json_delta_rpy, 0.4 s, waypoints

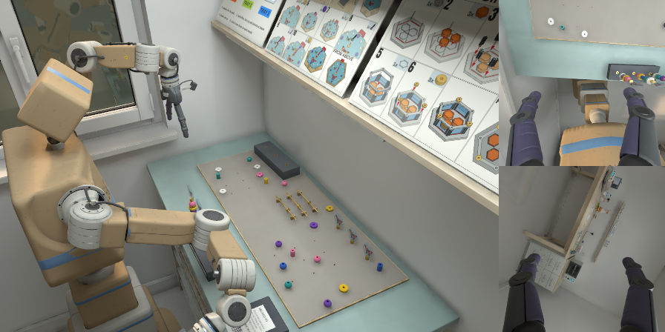R 9 -630 196, -96 -13 -25, -19 -37 91, 126, tips 0 -74 146, 0 74 147. L 398 97 348, 0 0 -100, 0 -100 0, 126, tips 0 75 146, 0 -74 147. Base. Camera 13 -1122 1001, 39 73 -56, 86 -50 -5

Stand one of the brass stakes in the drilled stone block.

{"right": {"position": {"x": 48.2, "y": 26.7, "z": -21.0}, "rotation": {"roll": 25.7, "pitch": -19.4, "yaw": 4.7}, "thumb": {"thumb_x": 0.0, "thumb_y": 0.1, "thumb_z": 0.0}, "index": {"index_x": 0.0, "index_y": -0.2, "index_z": 0.1}}, "left": {"position": {"x": 0.4, "y": 1.0, "z": -0.2}, "rotation": {"roll": -0.1, "pitch": -0.1, "yaw": 0.0}}}
